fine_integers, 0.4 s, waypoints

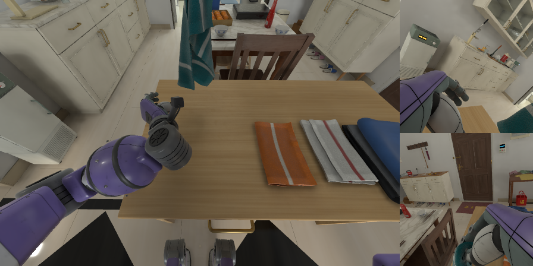R 620 -9 1260, 67 1 -74, 3 -100 1, 0, tips 9 40 124, 22 49 125, 5 54 126, -13 47 122. L 524 103 919, 88 -27 -38, -29 -96 0, 68, tips 15 -5 124, 21 -89 125, 4 -88 125, -13 -89 122. Base. Head 0 54. Camera 182 0 1214, 58 0 -81, 0 -100 0
62024,-854,126028,-29293,-411,-11244,0,922,4034,12438,2195,4929,12533,455,5441,12628,-1290,4733,12195,52350,10323,91894,24515,-3696,16457,6810,1464,-526,12424,2142,-8856,12516,367,-8816,12485,-1291,-8868,12151,0,0,0,-4,9507

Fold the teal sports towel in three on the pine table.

61994,-890,126058,-29279,-403,-11250,46,2187,8574,9716,1753,2364,11109,504,3780,11746,-1279,4746,12146,53723,7301,93737,24380,-3916,16433,6988,1467,-472,12422,2139,-8894,12514,367,-8915,12485,-1291,-8966,12151,28,72,1,-79,9507
